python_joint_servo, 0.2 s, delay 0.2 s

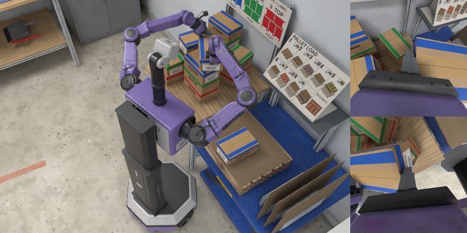R joints 119 22 91 92 77 101 88, 490 25 413, 24 22 -94, -68 -65 -33, 0. L joints 120 48 69 81 116 55 -40, 670 176 412, 51 -61 -61, -75 -66 3, 0. Torso joints 684. Base. Camera -606 -774 1705, 42 43 -80, 70 -72 -2
right.servo_j([2.083, 0.382, 1.586, 1.601, 1.347, 1.757, 1.529])
right.gripper.move(0.000)
left.servo_j([2.102, 0.836, 1.206, 1.407, 2.030, 0.964, -0.704])
left.gripper.move(0.000)
torso.move(0.684)
base.move(0.000, 0.000, 0.000)

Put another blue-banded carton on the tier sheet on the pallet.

right.servo_j([2.079, 0.392, 1.603, 1.611, 1.337, 1.725, 1.553])
left.servo_j([2.118, 0.843, 1.210, 1.440, 2.030, 0.960, -0.678])
base.move(0.000, 0.000, -0.039)
